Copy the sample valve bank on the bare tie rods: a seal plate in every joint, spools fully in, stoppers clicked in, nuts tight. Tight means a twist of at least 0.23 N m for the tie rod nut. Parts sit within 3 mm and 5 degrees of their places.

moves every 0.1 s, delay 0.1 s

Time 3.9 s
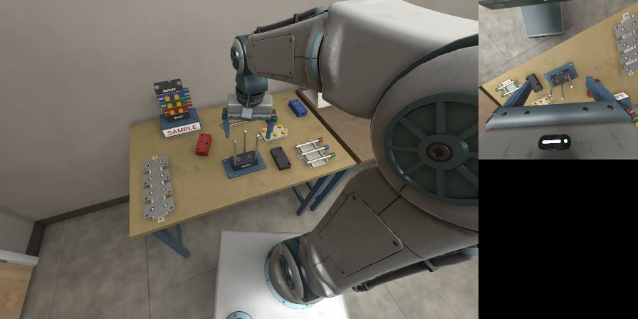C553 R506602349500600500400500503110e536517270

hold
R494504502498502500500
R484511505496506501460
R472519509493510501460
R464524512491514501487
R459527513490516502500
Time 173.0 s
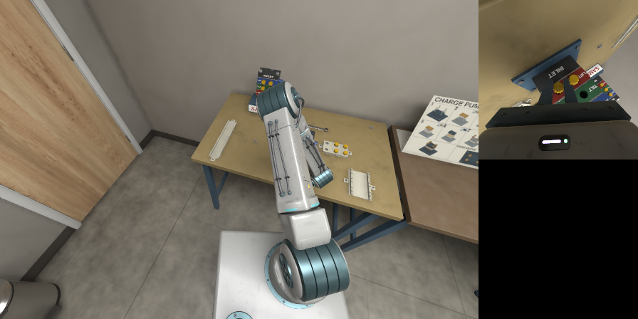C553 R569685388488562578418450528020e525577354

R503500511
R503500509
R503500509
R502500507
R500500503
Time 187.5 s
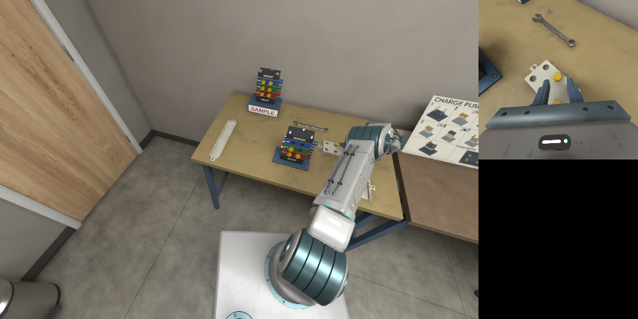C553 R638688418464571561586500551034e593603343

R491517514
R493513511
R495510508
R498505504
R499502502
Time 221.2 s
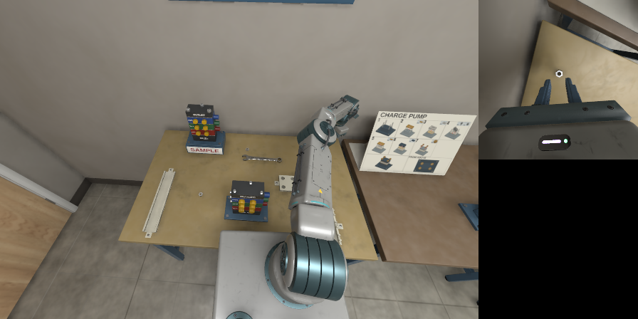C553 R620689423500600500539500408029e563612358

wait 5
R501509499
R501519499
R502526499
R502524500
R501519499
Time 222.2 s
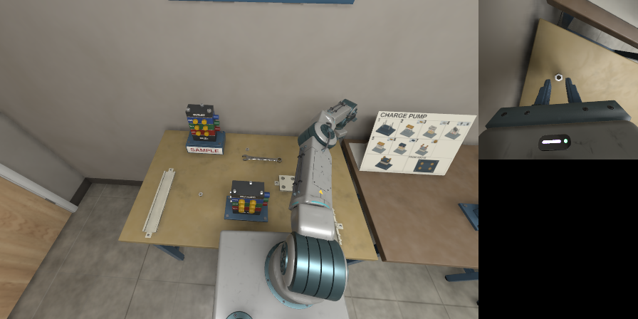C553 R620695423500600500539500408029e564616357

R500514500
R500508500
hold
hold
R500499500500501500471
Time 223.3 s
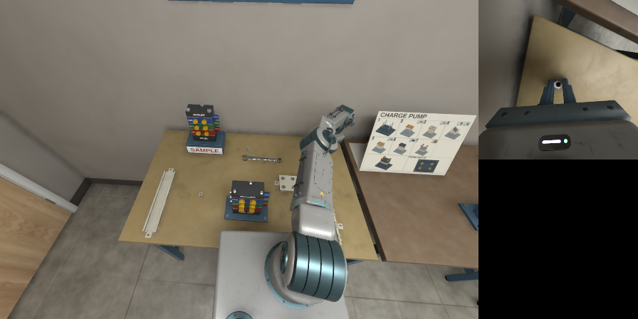C553 R620702422500600500538500408016e567620357

R492478494500497500500
R487477491500496500500e467476510
R484485487500495500500
R483489485500494500500e470473505
R482490483499494500500e485455499
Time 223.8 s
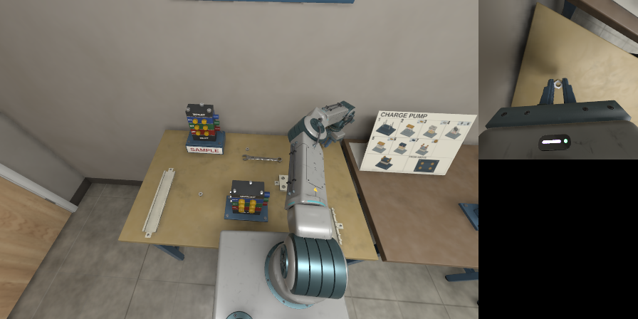C553 R615693418500600501544501410016e555611360

R477487479499492500500e499431490
R468481475499489500500e506417481
R460474472500486500500e505418474
R458472470500485500500e503429471
R459473469499485500500e500439469
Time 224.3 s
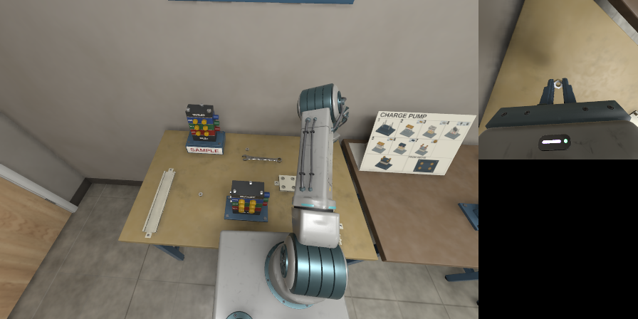C553 R600684406500600501560500420016e552577354

R460473468499485500500e498447468
R460473468499485500500e495453468
R461472468500486500500e493457467
R461472468500486500500e491460467
R461473468499486501500e493464465
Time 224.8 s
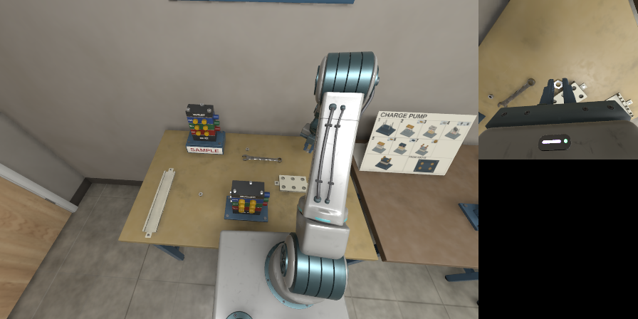C553 R579670390501600501579500439016e550550337

R461473468499486501500e497467463
R462473468499486500500e501469461
R461473468499486500500e502472460
R461473468499486500500e501475461
R460474468499486500500e497477461
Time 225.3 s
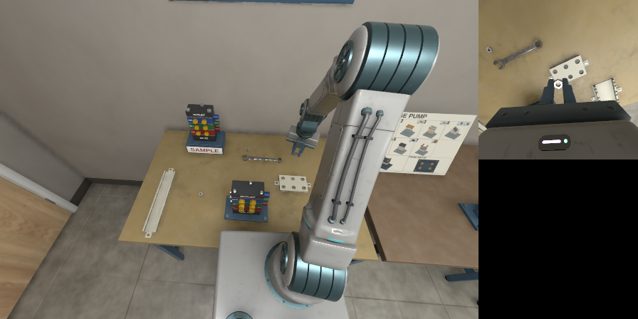C553 R558656374500600500592500461016e548533318

R460475468500486500500e490479462
R459476468500486501500e485482462
R459477467499486501500
R459479467499486500500
R458481467499486500500
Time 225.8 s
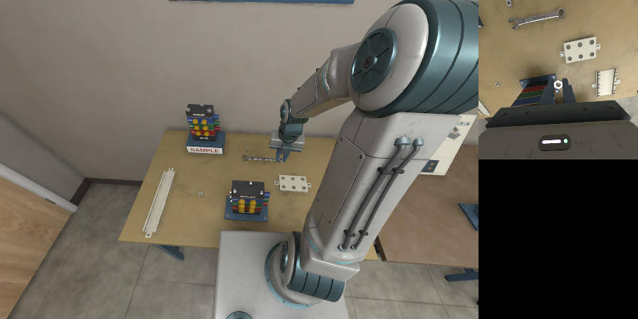C553 R540645359500600501599500483016e543522297

R457484466499486501500
R457489466499486501500
R461496469500487501500
R466504474500489500500
R474510480499491500500
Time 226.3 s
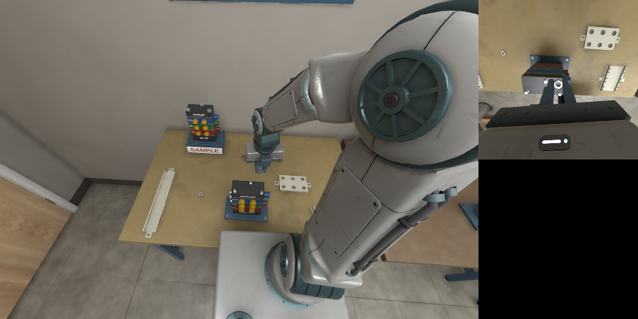C553 R516638340500600501599500510016e536518280

R483512487499493501500
R491510493500496501500
hold
hold
hold
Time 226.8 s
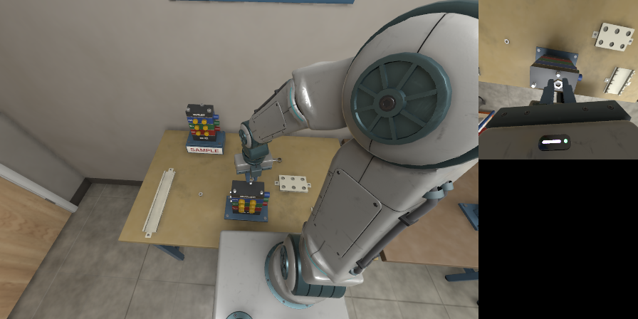C553 R510642335500600500598500519016e535518281

hold
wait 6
R500507503
R499514505499500501500
R499516505
R500513503
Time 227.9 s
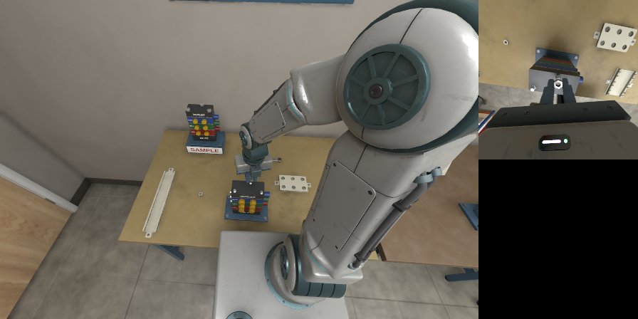C553 R510646336499600499598501519016e535519285

R500510500
R500508499
R500505500
hold
hold
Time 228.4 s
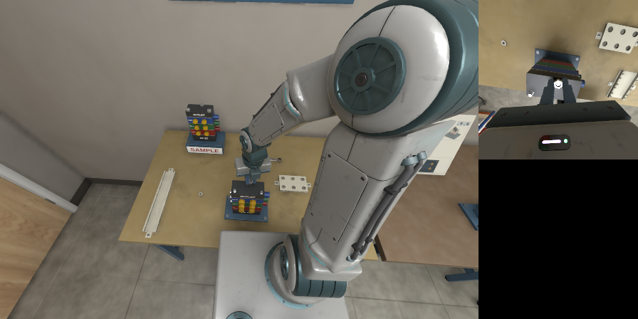C553 R510650337499600499598501519016e535520291

R500502500500516500500
R500502500500534500500
R501502500500548500500
R501502500500555500500
R500502500500558500500
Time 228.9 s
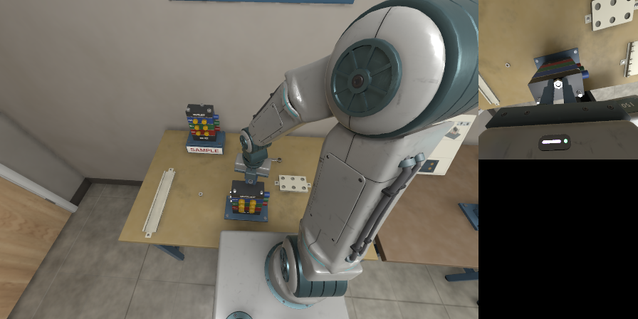C553 R510650337499600500595501469016e534520290

R500502500500559500500
R500501500500559500500
R500501500500560500500
R500501500500560500500
R500501500500560500500
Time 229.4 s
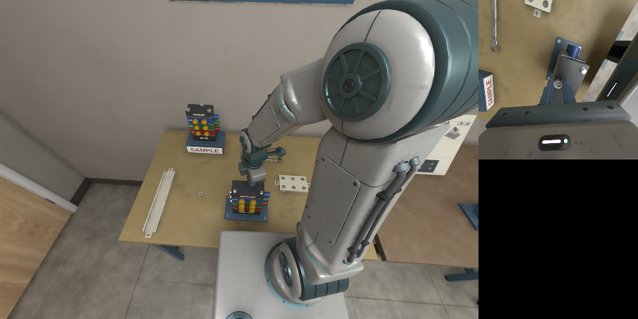C553 R510650337500600501521501402016e532520289

R500501500500559500500
R499501500500559500500
R499501500500560500500
R499501500500560500500
R499501500500559500500
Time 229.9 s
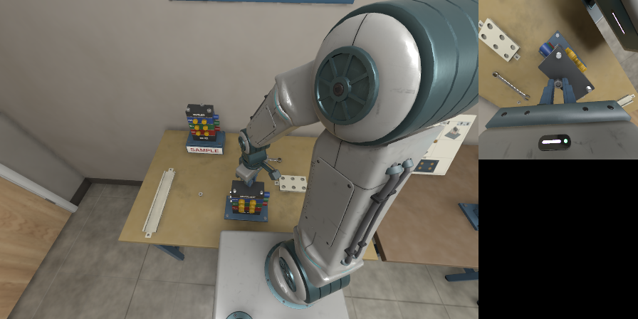C553 R510650336501600501426501433016e530520288

R499501500500559500500
R499501501500560500500
R499501501500560501500
R499501501500560500500
R499501501500559500500
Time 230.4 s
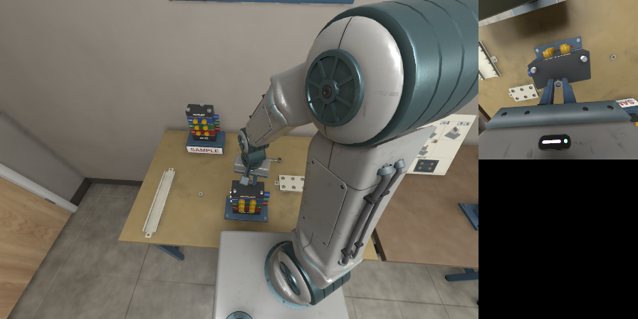C553 R510650336501600499405501530016e528520288

R499501501500559500500
R499501501500560500500
R500501501500560500500
R500501501500559500500e492501497
R500501501500559500500
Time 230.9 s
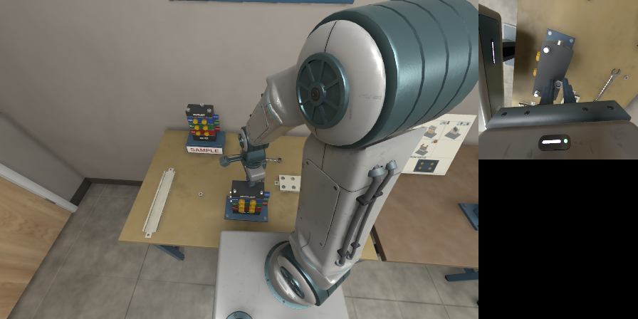C553 R510650337500600498479502598016e526520287

R500501501500560500500
R500501501500560500500
R500501501500557500500
R500500501500549500500
R500500500500537500510
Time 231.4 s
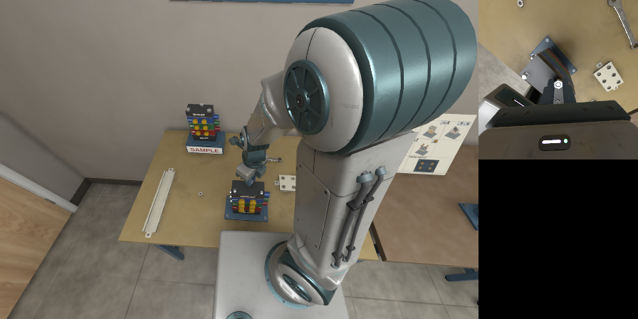C553 R510650337499600499572501569016e523520286

R500500500500521500508
hold
hold
R500500500500500500500
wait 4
R500500500500483500500
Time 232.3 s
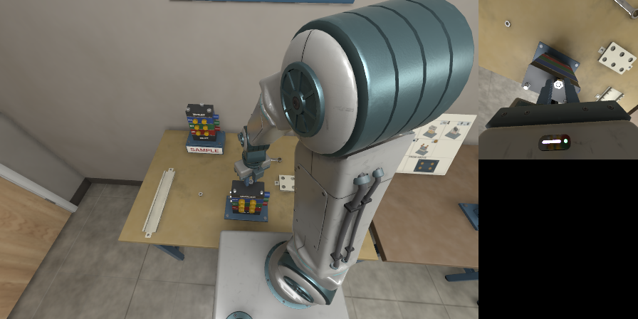C553 R510650337499600500588501548024e522520285

R500500500500466500500
R500500500500452500500
R500500500500445500500
R500500499500441500500
R500500499500440500500
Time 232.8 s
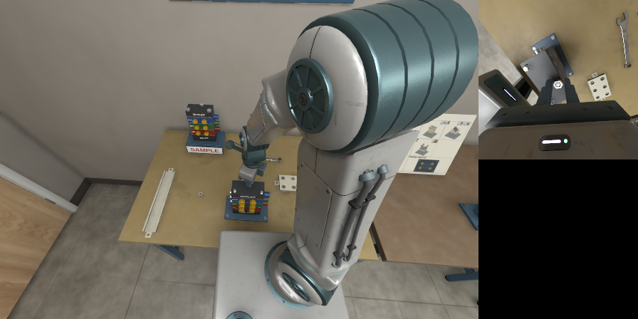C553 R510650337500600499534501594024e523520286

R500500499500440500500
R500500500500440500500
R500500500500440500500
R500500500500440500500
R501500499500440500500
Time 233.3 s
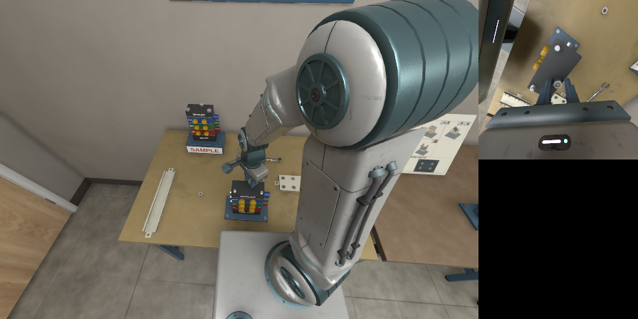C553 R509650337501600499434501575024e526520287

R501500499500440500500
R501500500500440500500
R500500500500440500500
R500500500500440500500
R501499500500440500500
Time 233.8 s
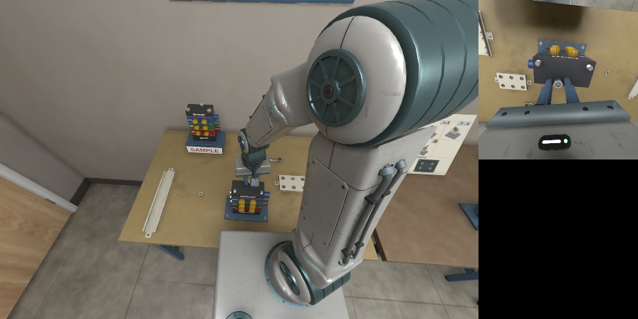C553 R510650336501600500402501478024e528520288

R501499501500440500500
R501500501500440500500
R500501501500440500500
R500500500501440500500
R500500500501440500500
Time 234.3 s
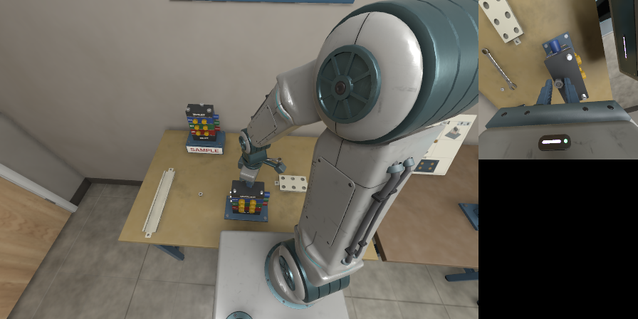C553 R510650337500600501462501407024e530520288

R500500500500440500500
R500500501500440500500
R500500501500442500500
R500500500501451500500
R500500500500463500476
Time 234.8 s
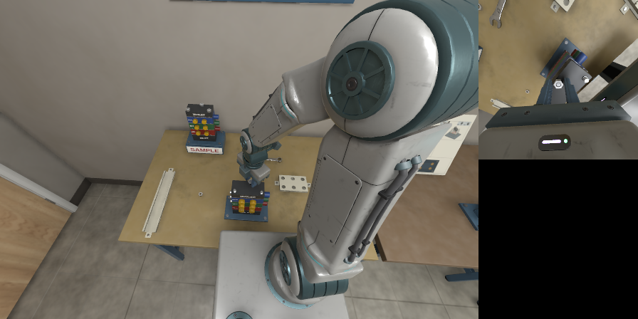C553 R510650337499600500569501428024e532520289

R500500501500479500500
R500499501500492500500
hold
hold
hold
R500500501500517500500
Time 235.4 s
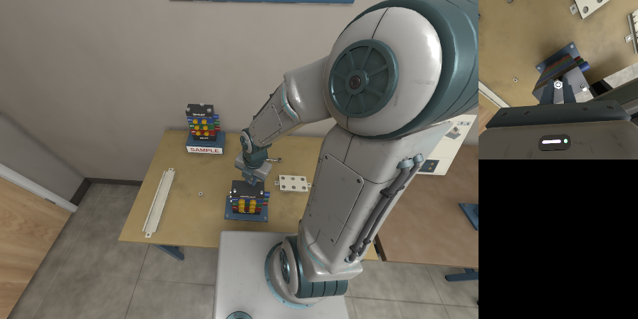C553 R510650337499600500586501448016e533520290

R500500500500535500500
R500500500500549500500
R500500500500556500500
R500500500500559500500
R500500500500560500500
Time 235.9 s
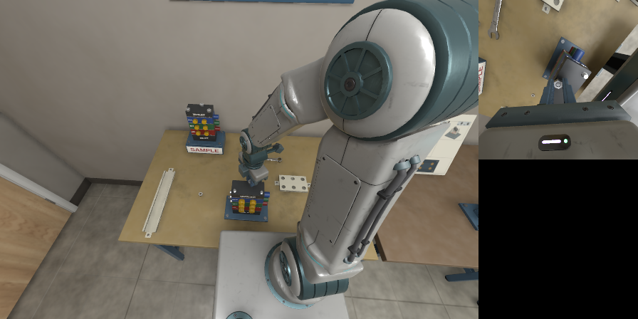C553 R510650337500600501539501408016e532520289

R500500500500560500500
R500500500500560500500
R500500500500560500500
R500500500500560500500
R499500500500560500500
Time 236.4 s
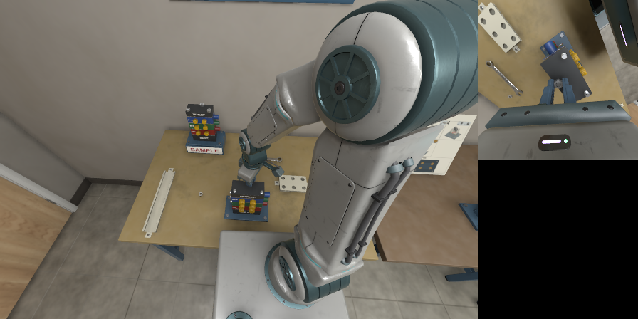C553 R510650336501600501439501421016e530520288

R499500500500560500500
R499500500500560500500
R499500500500560501500
R499500501500560501500
R499500501500560500500e492500499
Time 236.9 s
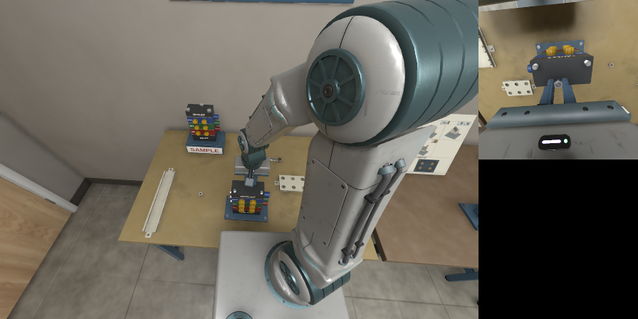C553 R510650336501600500401501516016e528520288

R499500501500560500500
R499500501500560500500
R499500501500560500500
R499500501500560500500
R500500501500560500500
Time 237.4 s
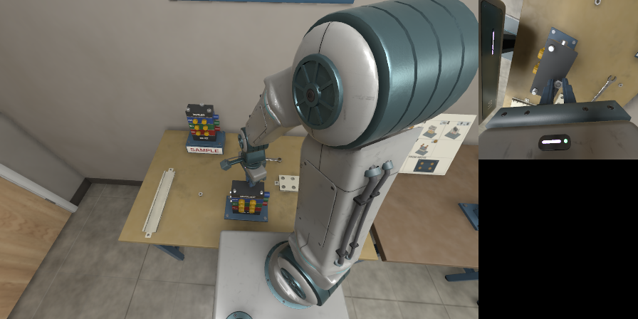C553 R509650337501600499466501594016e524520287

R500500501500560500500
R500500501500560500500
R500500501500558500500
R500500501500549500500
R500500501500538500510
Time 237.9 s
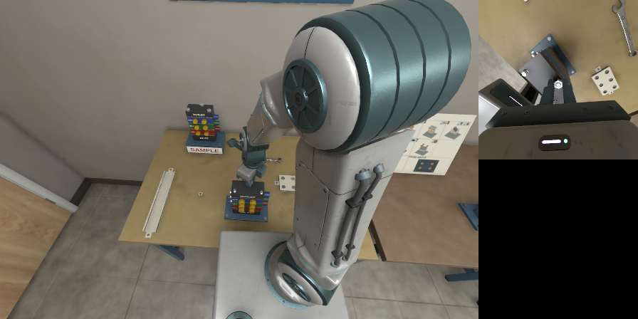C553 R510650337500600499566501575016e522520287

R500500500500521500508
R500500500500508500500
hold
hold
hold
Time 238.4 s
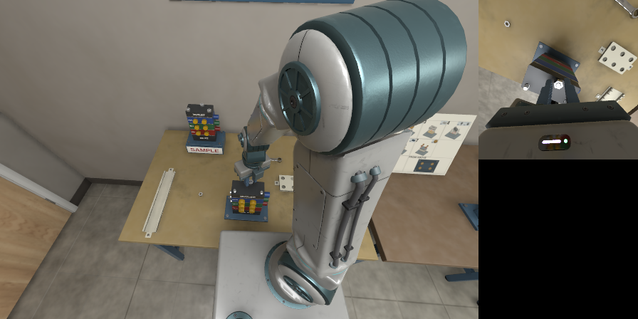C553 R510650337499600499588501548024e521520286

R500500500500483500500
R500500500500465500500
R500500500500451500500
R500500499500445500500
R500499499500441500500
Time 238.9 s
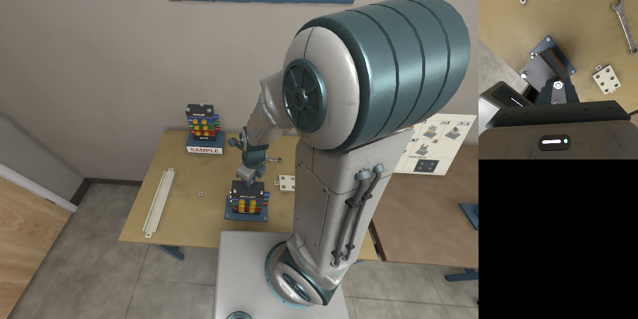C553 R510650337500600499553501585024e523520287

R500499499500440500500
R500500500500440500500
R500501500500440500500
R500500500500440500500
R501500499500440500500
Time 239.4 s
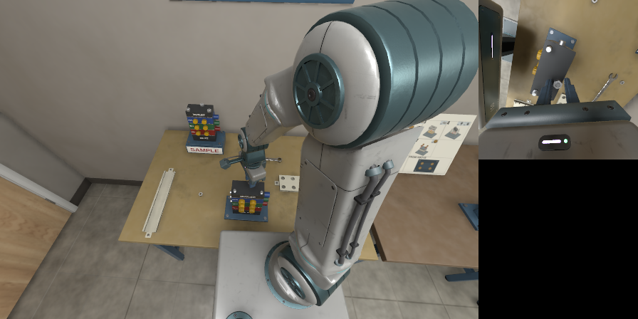C553 R509650337501600499451501587024e525520288

R501500499500440500500
R501500500500440500500
R501499500500440500500
R501500500500440500500
R501500500500441500500
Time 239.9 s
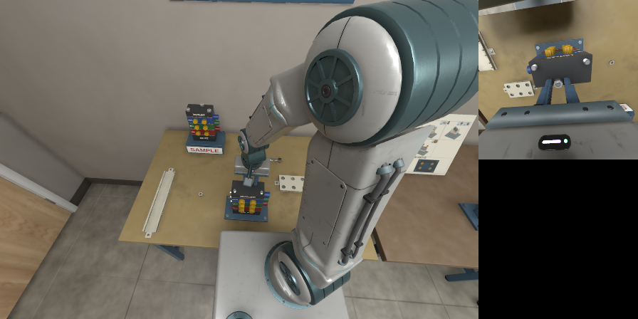C553 R510650336501600500400501499024e528520288

R500500500500441500500
R500500501500440500500
R500500501500440500500
R500500501501440500500
R500500500501440500500
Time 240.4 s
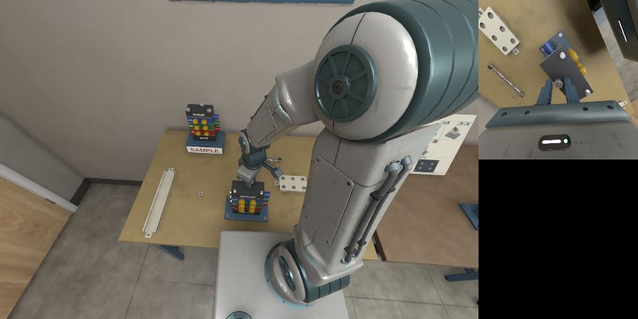C553 R510650337500600501452501412024e530520289

R501499500500440500500
R501499501500440500500
R500500501500440500500
R500500500500442500500
R500500500500451500500
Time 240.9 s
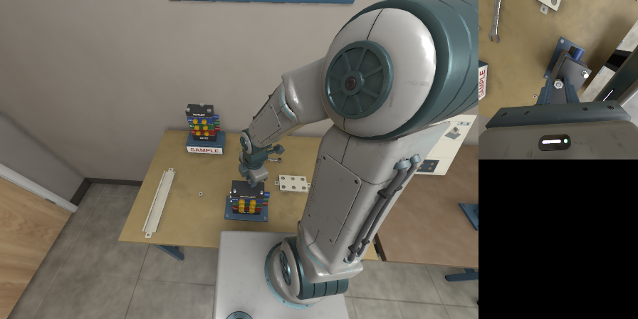C553 R510650337499600501554501416024e532520289

R500500501501462500476
R500500500501479500500
R500500500500492500500
hold
hold
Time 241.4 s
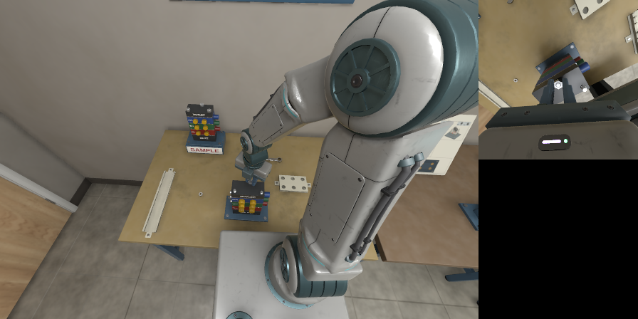C553 R510650337499600500586501448016e534520290

hold
R500500500500517500500
R500500500500535500500
R500500500500549500500
R500500499500555500500
R499500500500559500500
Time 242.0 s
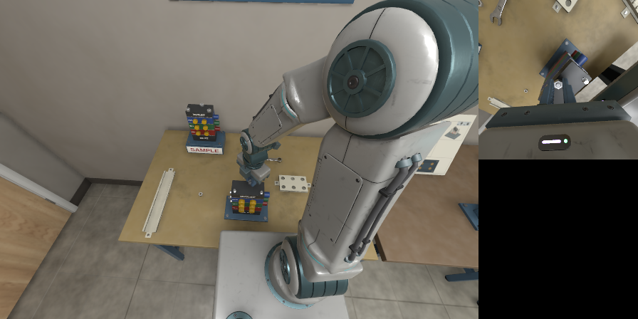C553 R510650337499600501557501418016e533520290

R499500500500560500500
R499500500500560500500
R499500500500560500500
R499500500500560500500
R499500501500560500500
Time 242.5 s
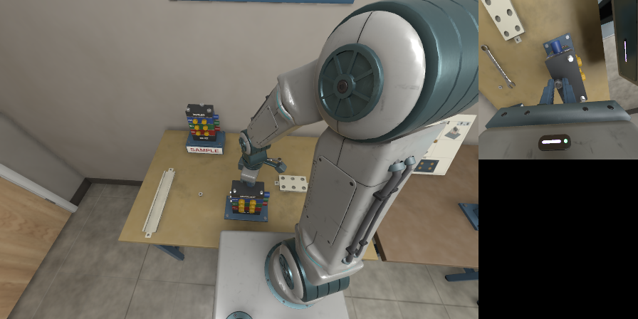C553 R510650336501600501457501410016e530520289

R499500501500560501500
R499500501500560501500e492500498
R499500501500560500500
R499500501500560500500
R499500501500560500500
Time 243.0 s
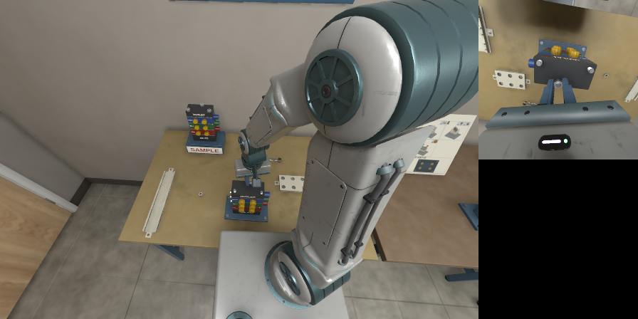C553 R510650336501600500400501494016e527520288

R499500502500560500500
R499500502500560500500
R500500502500560500500
R500500501500560500500
R500500501500560500500
